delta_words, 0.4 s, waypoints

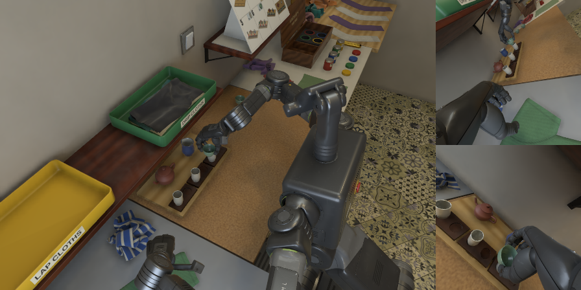R -38 927 868, -3 100 1, -94 -3 35, 42, tips 16 19 124, 21 75 125, 4 77 125, -13 70 121, -28 72 109. L -145 924 424, -1 99 10, 8 10 -99, 46, tips 15 -16 124, 21 -77 125, 4 -78 125, -13 -78 122, -28 -80 109. Base. Camera 1047, 0 72 70, 100 0 0

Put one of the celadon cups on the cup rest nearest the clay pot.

R left 36 near 57 tipaway 0 close 15t500505500i500498500m500497499r500500500l500500500 L right 0 tipaway 0 open 1t500500500i500500500m500500500r500500500l500500500 B500500500
